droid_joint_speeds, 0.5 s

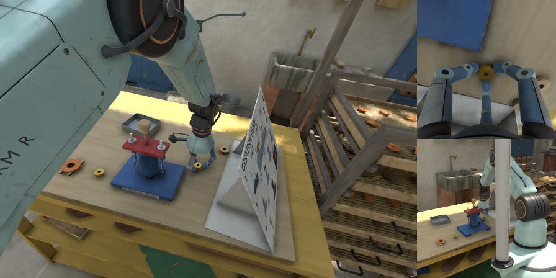R joints 12 51 84 2 40 2, 559 -121 29, 0 0 -100, 97 -26 0, 32, tips 0 -25 145, 20 12 145, -21 12 146. Torso joints 314. Base. Camera 85 -206 547, 77 10 -63, 21 -97 11

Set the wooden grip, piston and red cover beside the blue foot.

[0.00, -0.06, 0.02, 0.00, 0.04, 0.00, 0.72, 0.000, -0.004, 0.001, 0.002, 0.002, 0.000, -0.002, 0.002, 0.002, 0.000, 0.000, 0.000, 0.000]
